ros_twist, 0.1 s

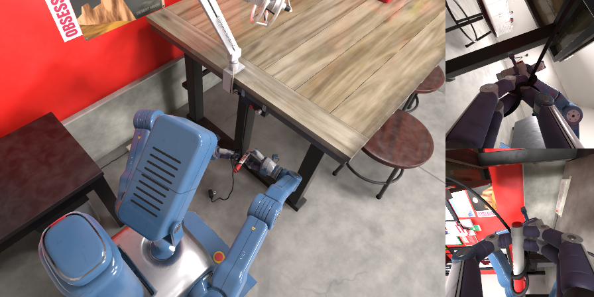R 600 126 408, -18 98 2, -1 2 -100, 11, tips 0 -17 131, 12 11 131, -12 10 129. L 577 150 393, 48 -86 16, -40 -5 92, 0, tips 0 -14 138, 12 5 141, -12 12 140. Camera -26 -311 1491, 43 40 -81, 71 -70 3

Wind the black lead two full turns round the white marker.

right_twist: {linear: {x: 0.000, y: 0.000, z: 0.000}, angular: {x: 0.00, y: 0.00, z: 0.00}}
right_gripper: {position: 0.000}
right_thumb: {thumb_x: 0.000, thumb_y: 0.000, thumb_z: 0.000}
right_index: {index_x: 0.000, index_y: 0.000, index_z: 0.000}
right_middle: {middle_x: 0.000, middle_y: 0.000, middle_z: 0.000}
left_twist: {linear: {x: 0.022, y: 0.013, z: -0.001}, angular: {x: 0.00, y: 0.00, z: 0.00}}
left_gripper: {position: 0.000}
left_thumb: {thumb_x: 0.000, thumb_y: 0.000, thumb_z: 0.000}
left_index: {index_x: 0.000, index_y: 0.000, index_z: 0.000}
left_middle: {middle_x: 0.000, middle_y: 0.000, middle_z: 0.000}
